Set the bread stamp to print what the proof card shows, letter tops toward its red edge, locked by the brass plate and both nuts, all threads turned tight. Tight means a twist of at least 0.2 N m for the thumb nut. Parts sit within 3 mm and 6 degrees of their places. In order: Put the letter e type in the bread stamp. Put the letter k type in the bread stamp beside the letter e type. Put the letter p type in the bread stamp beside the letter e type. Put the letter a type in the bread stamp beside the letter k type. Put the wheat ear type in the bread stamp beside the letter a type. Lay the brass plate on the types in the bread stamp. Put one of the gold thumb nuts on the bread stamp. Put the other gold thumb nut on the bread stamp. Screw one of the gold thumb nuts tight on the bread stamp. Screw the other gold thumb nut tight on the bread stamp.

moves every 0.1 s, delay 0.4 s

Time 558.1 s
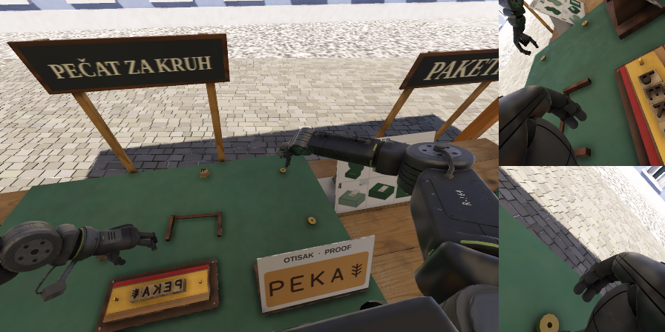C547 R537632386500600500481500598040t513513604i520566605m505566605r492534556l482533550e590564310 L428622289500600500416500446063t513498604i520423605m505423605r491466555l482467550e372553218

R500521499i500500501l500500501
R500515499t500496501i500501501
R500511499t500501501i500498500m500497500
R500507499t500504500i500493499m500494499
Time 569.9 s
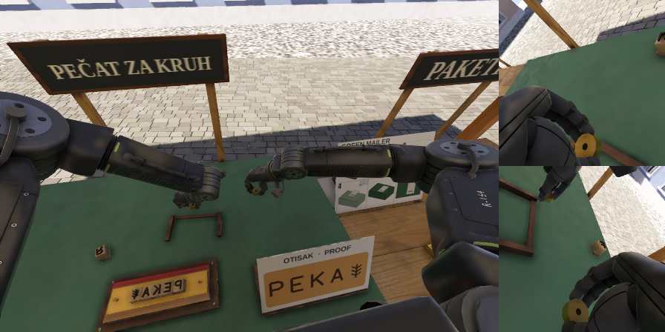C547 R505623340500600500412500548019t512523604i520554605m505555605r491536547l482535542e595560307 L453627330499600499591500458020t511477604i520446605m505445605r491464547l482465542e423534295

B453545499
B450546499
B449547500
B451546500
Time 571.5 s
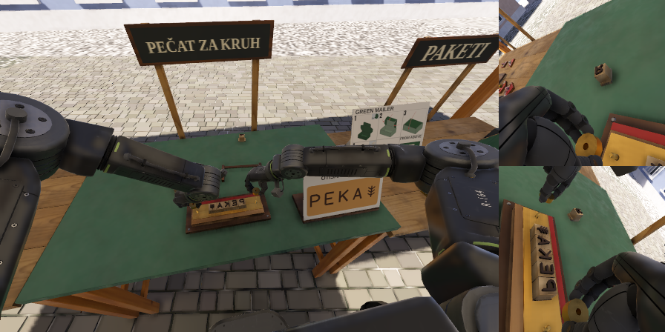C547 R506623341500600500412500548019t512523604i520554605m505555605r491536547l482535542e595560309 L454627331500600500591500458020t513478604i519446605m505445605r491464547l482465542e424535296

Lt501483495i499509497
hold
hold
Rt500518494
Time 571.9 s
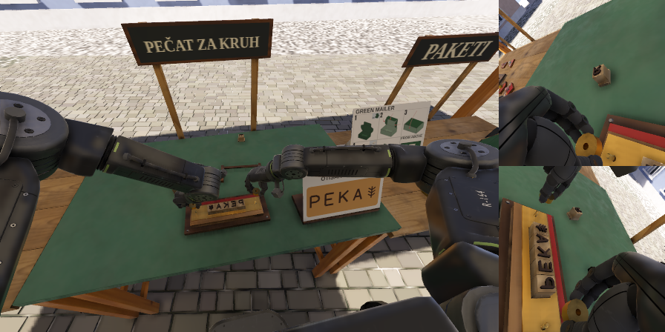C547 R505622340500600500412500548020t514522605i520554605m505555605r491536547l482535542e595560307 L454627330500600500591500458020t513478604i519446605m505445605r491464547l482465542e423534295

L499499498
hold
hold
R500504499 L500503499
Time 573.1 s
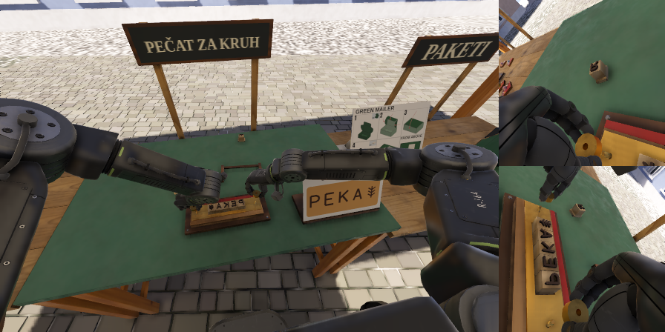C547 R506627340500600500412500548020t512522604i520554605m505555605r491536547l482535542e595562307 L453631330500600499591500458020t512478604i520446605m505445605r491464547l482465542e424538296

R500507499 L499506498
R499506499 L499505499
R499506498
R499506498 L500502499
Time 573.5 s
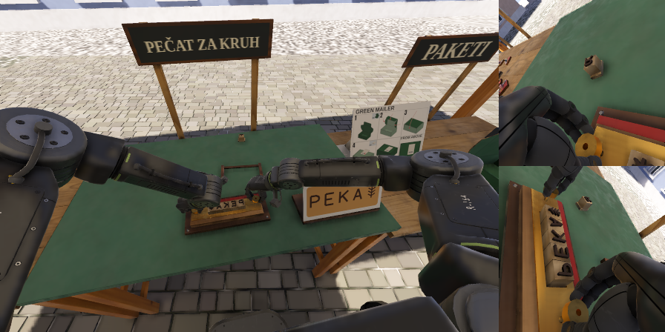C547 R505634340500600500412500548020t512522604i520554605m505555605r491536547l482535542e593566307 L453635330500600499591500458020t512478604i520446605m505445605r491464547l482465542e425541297

R500506499
R500506499
Rt503519495i499494498m500492497 L499500499
hold
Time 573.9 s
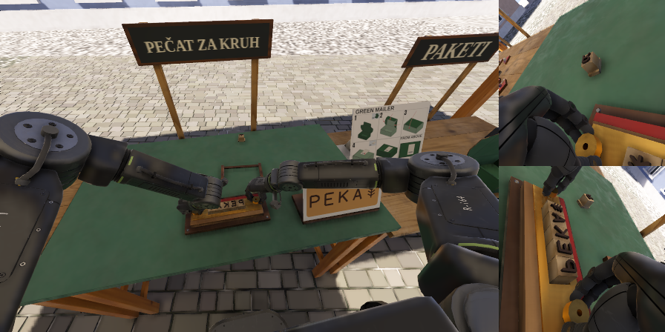C547 R505636340500600500412500548020t512522604i520553605m505555605r491536547l482535542e593567308 L453637330500600500591500458020t512478604i520446605m505445605r491464547l482465542e425542297

hold
hold
Rt500518495i499491498
R500499498500505500500 L499499499501505500500
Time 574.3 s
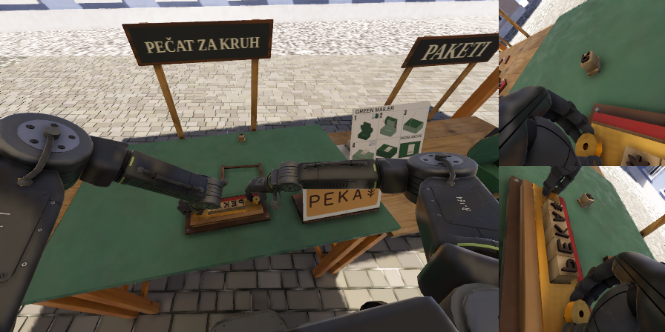C547 R505637340500600500412499548019t512521604i520552604m505554605r491536547l482535542e593567308 L453638330500600500591500458020t512478604i520446605m505445605r491464547l482465542e425543297

R499499498500520499500 L500499499501520500500
R499499499500538499500 L500499499500538500500e479495492
R499499499500555500500e487529498 L500499499500554500500e462499485
R499499500501562500500 L500499498500561500500e447511477
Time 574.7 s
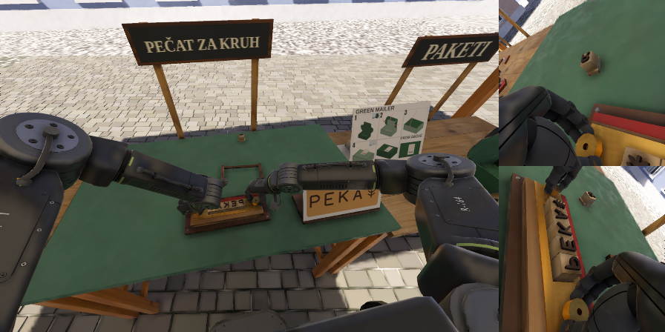C547 R505638340500600500412500548020t514523605i520555605m506555605r491536547l482535542e593568307 L453638330500600500591500458020t512478604i520446605m505445605r491464547l482465542e425543297

R499498500502559501500 L500499498500558499500e443518472
R498499499501552500500e467511514 L500499498500552499500e445520470
R496499498500547500500e454466534 L500499498501548499500e452520468
R498499498500549500500e431423548 L500499498501550499500e455519468
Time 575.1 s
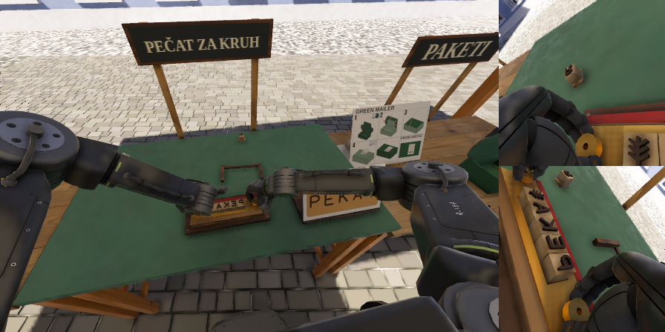C547 R505638340501600499433501574019t512523605i521554605m506556605r491536547l482535542e591573306 L453638330500600500571500430020t513478604i520446605m505445605r491464547l482465542e420541295

R501499500500553499500e414405545 L500499498501554499500e463517467
R504498502501556497500t508516495m499487495e410417528 L499499498501556499500e471509474
R505497502501557497500m499487496 L499499498501555499500i499508498
R504497500501546498500t503508498i499496499m500494498e440466503 L500499499501544499500t501492498i500504499m500504499e495491495
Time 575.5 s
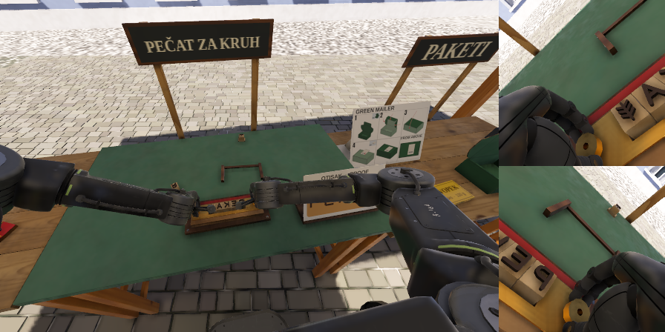C547 R505638340499600499490501599019t510523605i520553605m506556605r491536547l482535542e582577310 L454638330500600499517499401020t513478604i520446605m505445605r491464547l482465542e402546286

R503498499500529499500t497501500i499500500m501502501e465483500 L501498500501527499500t499501500i500501500m500501500
R502498499500502499500t496501500i500501500m501503501e482492499 L501499499500501499500t499502500i499500500m500499500e490519489
R502498499500476499500t497500499i500502500m500504500e504487499 L501500498500476500500t499502500i499499500m500498500e488536485
R502499498500454499500t498500499i500502500m500504500 L500500498500454501500t499501500i499498500m500497500
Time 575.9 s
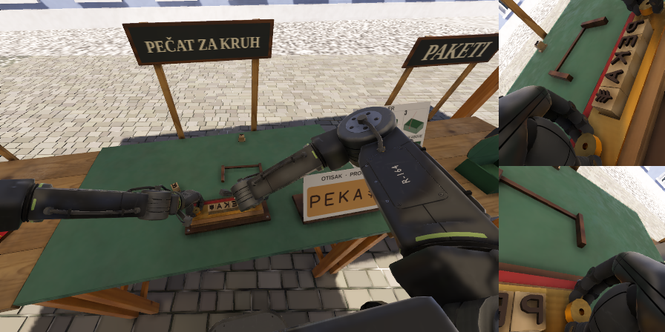C547 R506639340499600500548501588019t510523604i520553605m505556605r491536547l482535542e556551322 L454638330500600499456499410020t512477604i520446605m505445605r491464547l482465542e393550277

R502499498499440500500t498499499i500503500m500504500e537489498 L500499499501440501500t500503500i500497500m500496500e504544498
R502499498499433500500t501497500i500505500m500503500r500500501l500499501e559504496 L500498500501432500500i500497499e518534513
R501500498499430501500t503497500m499500500r500498505l500498504e575518491 L501499501501429500500t500502500e530520527
R502500499500430501500t504498500r500499504l500499503e579525484 L503499500501429500500m500500499e546494544
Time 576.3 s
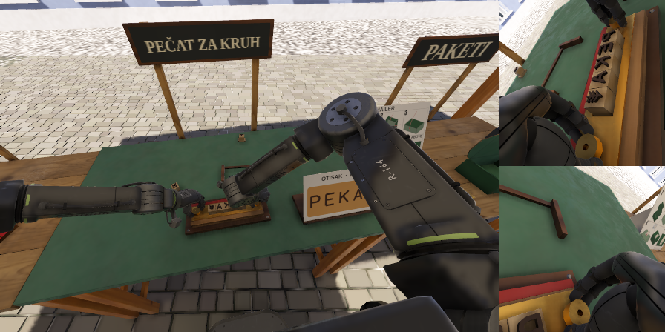C547 R506638340500600500561500579024t509521605i520555605m506559606r491536547l482535542e548545321 L454638329500600499444499417024t512480605i519445606m505443605r491464547l482465542e390552274

R502499499501429501500t504502500i500499500m500499500r500499506l501499505e571524480 L504500499500430501500t501498500i501499500m501500500r500501502l500501502e566460558
R503498500501432501500t503506500i500495500m500494500r500499505l501499505e553514482 L501498499501433502500t501494500i501503500m501504500r500502508l501502508e577443558
R502498499501437502500t502505500e531506488 L498496500501437503500m501499501e577445546
R501498500501453502500t500504500i500494500m500494500 L497495500501452504500t500495500i500501500e559462528
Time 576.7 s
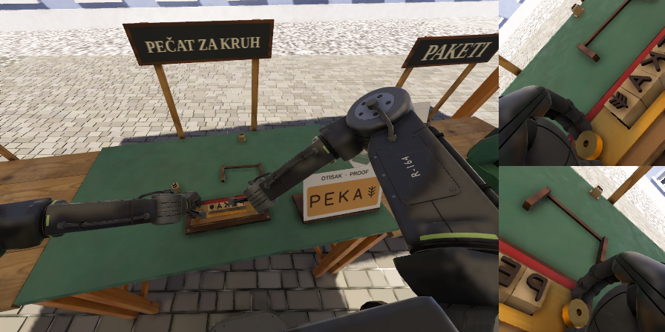C547 R506638340501600499494501600030t509518604i520559605m506563606r491535548l481534544e564544321 L454638330501600498512498401030t512482605i519441605m505439605r491464547l482465542e393564276

Rt500504500i499499500m500494500e504497498 L497496500501472503500t500496500i499498500
R498498499501500502500t499500500i499497499m500499499 L498497499500499502500t500496500
R499498498500525501500t500508498i499494498m500497498r500501499l500500499 L498498499500524501500t500499499i499500500m500502499
R500499499500545500500t501515496i499492498m500495497r500500498l500500498e509540493 L498499499500545500500t501492497i500505499m499505498r500500499l500500499e484483492
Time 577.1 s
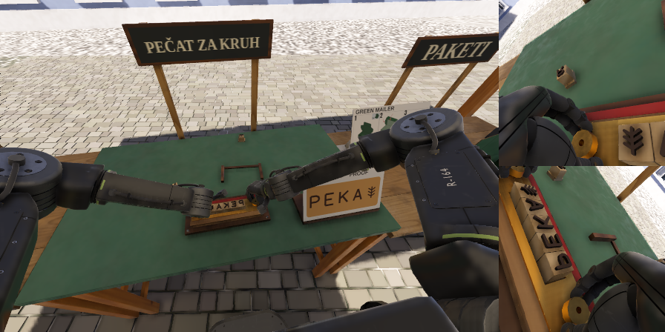C547 R505639339502600499426503567024t513522604i521558606m505558606r491533555l482533550e582550315 L454639329502600499578498437025t513478605i520442605m506439606r491466553l482467548e413551292

R500499500501559500500t503518495i499491498m500492497r500500497l501500498 L499500499500559500500t501485495i500508499m499508498r500500497l500500498e468490485
R500499500501567500500t503517495m500491497l501500498e477530507 L499500498500566500500t501482494i500508498m499508497e448503475
R499499500501570500500i498489497m500490497r500500498l501500498e461519514 L499500498500569500500m500507498l501500498e434519463
R498499499501570500500t502517494r500500498e442495522 L498499498500570499500i499506499r500500498l501500498e434525455
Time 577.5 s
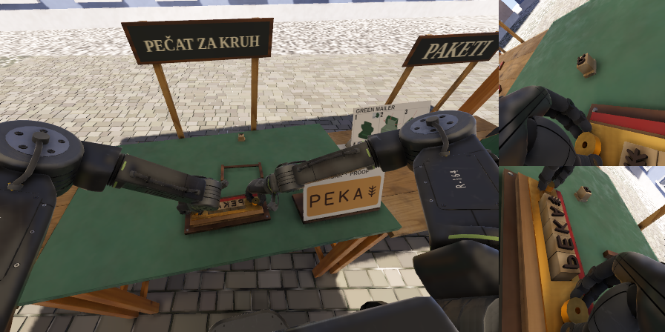C547 R505638340501600500418501557022t512522605i520556605m505556605r491533555l482533550e586552313 L454637330500600500586500449025t513477605i519440605m506439605r491466555l482467550e421544295

R497500498501570499500m499492497r500500498l500500498e419464527 L497499499501570499500t499485495r500500498e442523455
R499499499501567499500t503518494r500500498l500500498e410447523 L497499499501567499500r500500498l500500498e459512465
R501498500502562498500t504516495 L498499499501562499500
R501497501502548498500t502508498i499495499m500495499e437466504 L499499500502548498500t499493498i500502499m500503499e493492492
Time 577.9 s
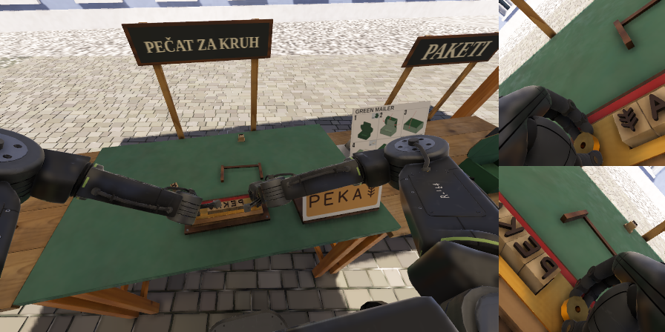C547 R506638340500600498474502597019t513523604i521556606m506555605r492533552l483533547e581563315 L454638330500600499533499405019t515474604i520445604m504442604r491466553l482467548e407545289

R501498501501529498500t500499500i500499500m501500500r500500501l500500501 L500498501502529498500t500501500i500500499m499500500r500500501l500500501
R501498500500502499500i500501500m501501500e481493499 L501499501501502499500t500501500i500499500m500499500e489520489
R501498500500476499500t500499500i500502500m501502500e504486499 L501499500500476500500t499501500i500498500m500498500e488536485
R501498500500454500500t501499500i500503500m500502500 L500500500500454500500t499501499i500497500m501497500
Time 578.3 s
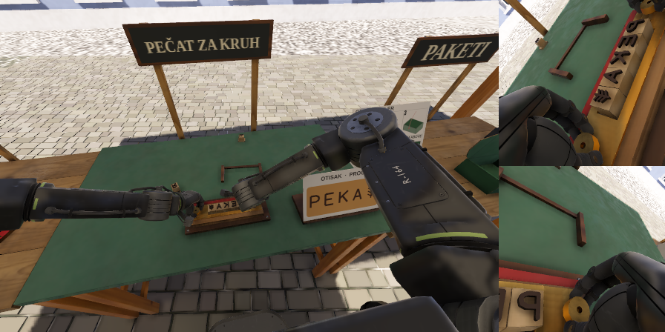C547 R506639340499600499548502588019t511524604i520555606m505556605r492533550l482533545e557551322 L454639329499600498458498409018t515474604i520445605m505442604r491466551l482467546e393549277

R501499499500441500500t501498500i500504500m500504500e536488498 L500499500501440500500t499501500i500498500m500499500e503544497
R502500498499434500500t500497500i500504500e559504496 L500499500501432500500m500501500e518534513
R502500498499431501500e575518490 L502498500501430501500e531519528
R503500499500430501500t500499500r500500501l500500501e580525484 L504499500501429501500e545496543
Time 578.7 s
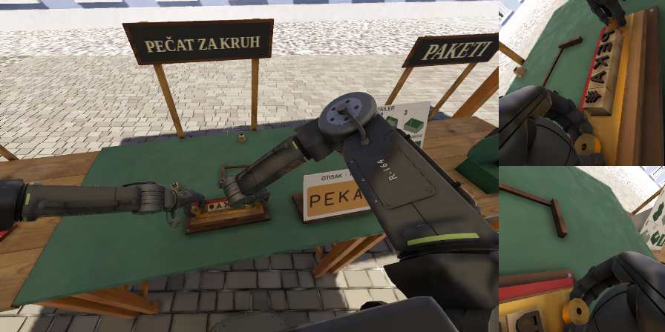C547 R506638340500600500560500580023t510521604i521556606m505557606r492533551l482533546e548545322 L454638330500600499445499417023t516477604i520444605m504441604r491466551l482467547e390552274

R503499499501430501500t501501500i499498500m500499500r500500503l500500503e571523480 L504499499501430501500t498501500i500499501m501499501r500500502l500500502e566463557
R503499500501433501500t501506500i499493500m500494500r500501504l500500504e552513483 L501498499501433502500t498496500i500503501m501503501r500500504l500500503e576444557
R502499499501437502500 L498497500501438503500m501499500
R501498500501453503500t501505500i500493500m500494500e512494495 L497496500501452503500i500506500e559464528
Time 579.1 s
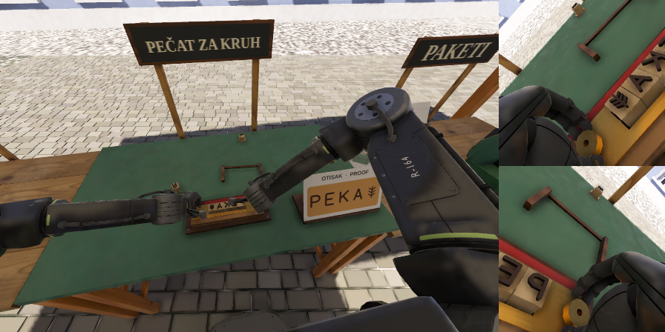C547 R506638340501600499494501600030t511518604i521561606m505561606r492533551l482533546e564545321 L454638330501600498513498401025t515478604i520441605m505441604r491466552l482467547e394564276

Rt501502500i500498499m500499499r500500501e506499497 L498497499t500501500i499502499m500502499e534481514
R499498499500501501500t501506498i499493498m500496498l500500499 L498498499500499501500t501494498i499505498m500505499r500500499e512486504
R499499498500525500500t500513496i499490497m500493497r500500498l501500498 L498498498500525501500t502488497i498507498m499507499r500500497l501500498e495486497
R499499498500545500500t501518494i499488497m499491497 L499499498500546501500t501492498i499504499m500504499
